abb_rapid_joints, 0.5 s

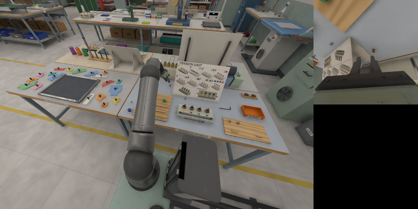R joints 82 62 3 55 142 -57 62, 56 -741 106, -44 -27 -86, 79 -57 -23, 29. Torso joints 509. Base. Camera -48 75 736, 16 -62 -77, -97 -25 0
MoveAbsJ [81.7,61.6,2.8,55.3,141.9,-56.7,61.6], vmax, fine, tool0;
g_MoveTo 28.8;
Set_torso [508.7];
Set_base [0.0,0.0,0.0];

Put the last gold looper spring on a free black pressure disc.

MoveAbsJ [80.0,72.0,-1.3,43.7,141.7,-53.0,80.6], vmax, fine, tool0;
